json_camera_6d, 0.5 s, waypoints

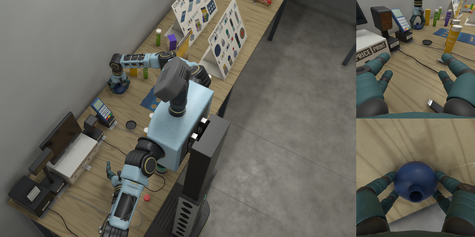R -341 -182 2139, -8 53 84, -88 36 -31, 63, tips 19 -39 130, 19 40 131, -19 37 131, -19 -37 131. L -279 225 1778, -14 -67 73, 99 -7 13, 88, tips 18 52 131, 19 -52 131, -19 -52 131, -19 53 131. Base. Camera 1737, 7 -54 -84
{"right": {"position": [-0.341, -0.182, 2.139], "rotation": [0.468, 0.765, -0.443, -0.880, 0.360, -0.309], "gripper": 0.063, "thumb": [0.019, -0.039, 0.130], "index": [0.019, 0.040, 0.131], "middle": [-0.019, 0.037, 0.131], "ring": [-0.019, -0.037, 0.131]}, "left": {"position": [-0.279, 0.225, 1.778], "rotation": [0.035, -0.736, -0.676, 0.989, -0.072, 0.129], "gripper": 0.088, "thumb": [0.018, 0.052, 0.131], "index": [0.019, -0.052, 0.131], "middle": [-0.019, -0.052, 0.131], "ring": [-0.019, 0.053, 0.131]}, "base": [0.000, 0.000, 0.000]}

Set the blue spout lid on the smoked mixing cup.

{"right": {"position": [-0.339, -0.192, 2.117], "rotation": [0.502, 0.750, -0.431, -0.861, 0.390, -0.326], "gripper": 0.048, "thumb": [0.019, -0.005, 0.121], "index": [0.019, -0.014, 0.108], "middle": [-0.019, -0.015, 0.107], "ring": [-0.019, 0.013, 0.108]}, "left": {"position": [-0.279, 0.224, 1.778], "rotation": [0.034, -0.736, -0.676, 0.989, -0.073, 0.129], "gripper": 0.088, "thumb": [0.018, 0.052, 0.131], "index": [0.019, -0.052, 0.131], "middle": [-0.019, -0.052, 0.131], "ring": [-0.019, 0.052, 0.131]}, "base": [0.000, 0.000, 0.000]}
